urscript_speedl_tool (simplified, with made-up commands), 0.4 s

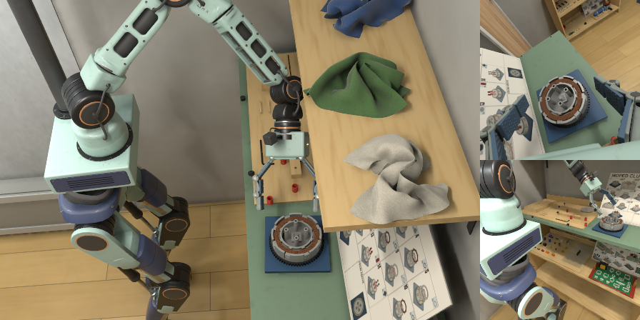R 10 1124 760, -6 65 -76, -96 16 21, 124. Base. Camera 2109, -7 77 63, 100 9 0

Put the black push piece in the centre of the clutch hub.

speedl(in_tool([-0.087, 0.198, -0.132, -0.27, -0.24, 1.20]), a=5)
rq_move(100)
set_base([0.000, 0.000, 0.000])
